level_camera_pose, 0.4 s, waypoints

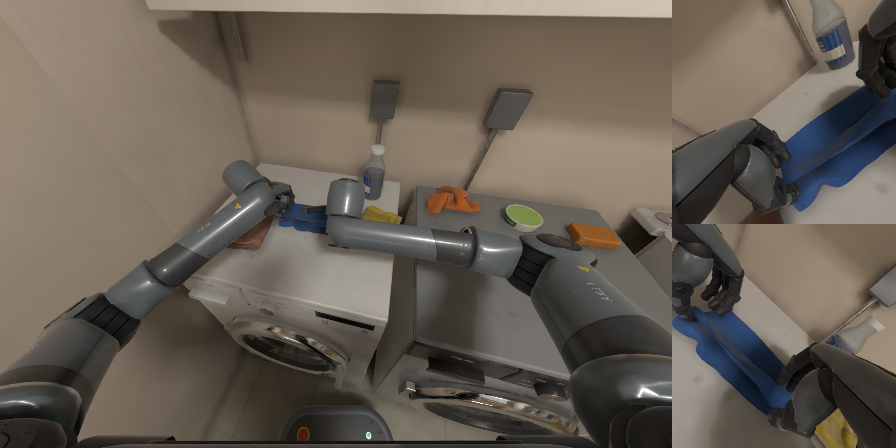R 13 476 462, 1 100 4, 9 -4 100, 32, tips 17 23 123, 26 71 125, 6 71 124, -15 70 121. L -161 481 522, 1 100 4, -25 4 -97, 32, tips 17 -23 123, 26 -71 124, 6 -71 124, -15 -71 121. Base. Head 0 46. Camera 1365, 0 72 70, 100 0 0
R503619365501600504509496600032t500500500i500500500m500500500r500500500 L460620381501600504475504403032t500500500i500500500m500500500r500500500 B500500500 E500500

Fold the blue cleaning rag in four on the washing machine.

R510596362503599514514486598032i501501501 L458602379502600509453509412032m500499500
